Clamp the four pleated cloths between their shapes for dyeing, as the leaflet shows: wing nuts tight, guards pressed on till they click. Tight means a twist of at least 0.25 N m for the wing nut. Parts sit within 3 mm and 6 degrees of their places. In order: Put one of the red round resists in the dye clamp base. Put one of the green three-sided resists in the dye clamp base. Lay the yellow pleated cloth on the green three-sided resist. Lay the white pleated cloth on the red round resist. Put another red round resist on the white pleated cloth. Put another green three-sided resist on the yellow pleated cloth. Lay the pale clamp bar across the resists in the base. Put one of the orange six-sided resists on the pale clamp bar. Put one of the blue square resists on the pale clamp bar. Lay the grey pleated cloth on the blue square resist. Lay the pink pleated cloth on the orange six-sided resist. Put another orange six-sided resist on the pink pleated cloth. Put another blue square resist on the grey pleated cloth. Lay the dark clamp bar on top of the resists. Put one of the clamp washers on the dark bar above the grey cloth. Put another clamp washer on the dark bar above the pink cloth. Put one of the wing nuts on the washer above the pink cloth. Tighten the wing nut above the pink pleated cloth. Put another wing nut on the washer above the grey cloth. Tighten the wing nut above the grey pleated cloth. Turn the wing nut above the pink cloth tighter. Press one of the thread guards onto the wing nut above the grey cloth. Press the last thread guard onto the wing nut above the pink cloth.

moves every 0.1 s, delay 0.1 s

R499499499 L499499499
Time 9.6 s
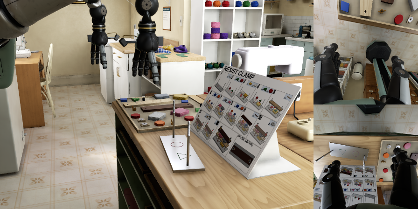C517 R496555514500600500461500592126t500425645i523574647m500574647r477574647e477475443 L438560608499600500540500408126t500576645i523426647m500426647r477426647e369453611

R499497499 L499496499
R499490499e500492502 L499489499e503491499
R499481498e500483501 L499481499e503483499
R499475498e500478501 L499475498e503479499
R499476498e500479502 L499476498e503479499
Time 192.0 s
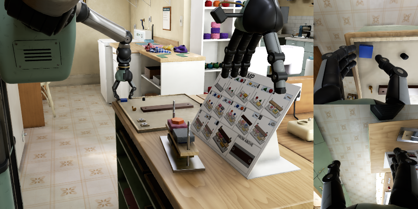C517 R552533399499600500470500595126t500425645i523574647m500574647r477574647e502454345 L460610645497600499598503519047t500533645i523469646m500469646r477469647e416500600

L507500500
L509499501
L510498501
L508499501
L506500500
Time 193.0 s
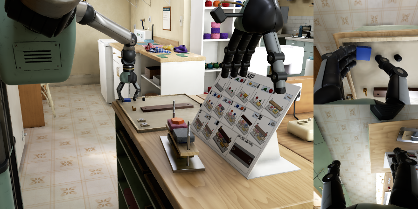C517 R552533398499600500470500595126t500425645i523574647m500574647r477574647e502454345 L466613646497600499598503519047t500533645i523468646m500468646r477469647e423503600

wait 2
Lt500499500i500501500m500502500r500502500
Lt500495500i500505500m500505500r500505500
Lt500492500i500508500m500508500r500509500
Lt500490500i500511500m500510500r500505500
Lt500495500i500505500m500505500r500505500
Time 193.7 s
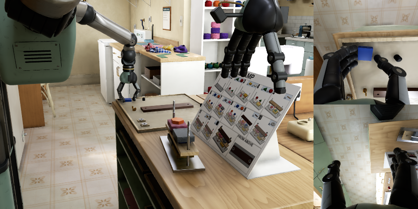C517 R552533398499600500470500595126t500425645i523574647m500574647r477574647e502454345 L466613646497600499598503519035t500527645i523475647m500475647r477475647e423503600

Lt500498500i500505500m500505500r500505500
Lt500497499i500500499m500501499r500502499
Lt500493498i500502499m500503499r500502499
Lt500490497i500504499m500504499r500503499
Lm500505499
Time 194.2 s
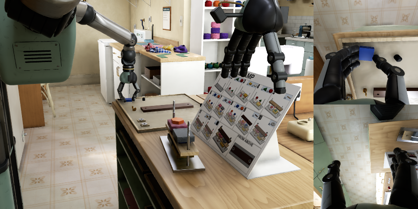C517 R552533398499600500470500595126t500425645i523574647m500574647r477574647e502454345 L466613646497600499598503519032t500525645i523476646m500476647r477479646e423503600

Li500506499m500507499
Lt500491498r500502500
Lm500508498
L499497499
L499492499
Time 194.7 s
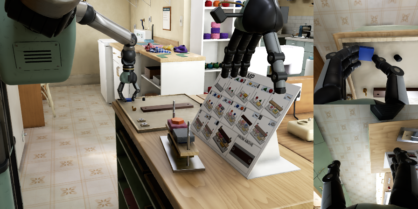C517 R552533398499600500470500595126t500425645i523574647m500574647r477574647e502454345 L466612646497600499598503519031t500524645i523476647m500476647r477482646e423503600

L499483498
L502469494
L505457489
L512455476
L520460463500501500500
